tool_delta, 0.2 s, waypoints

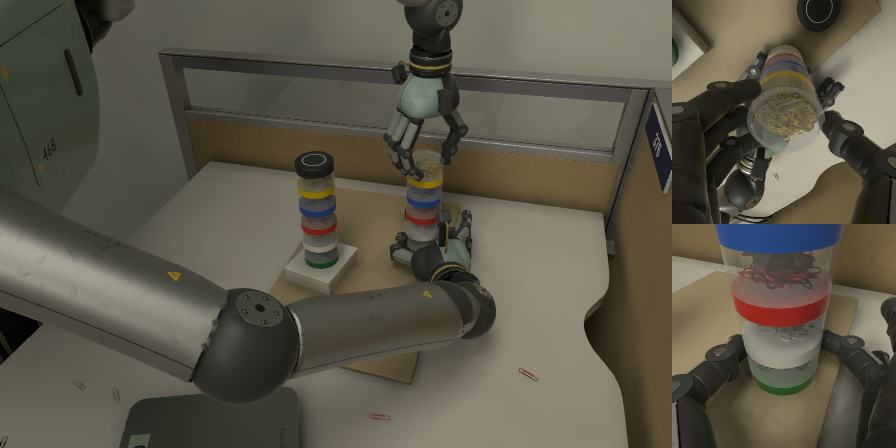R 125 570 743, -11 19 98, 99 -7 12, 51, tips 0 -36 144, 23 78 145, 0 32 146, -23 77 145. L 122 426 748, 1 100 0, 93 -1 36, 53, tips 0 37 145, 23 -26 146, 0 -34 146, -23 -24 146. Base. Camera 609, -3 59 81, 100 5 0

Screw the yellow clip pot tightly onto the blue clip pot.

R500500500500500500486t500530491i500500500m500454480r500500500 L501500500500500558485t500488498i500507498m500506499r500506498 B500500500
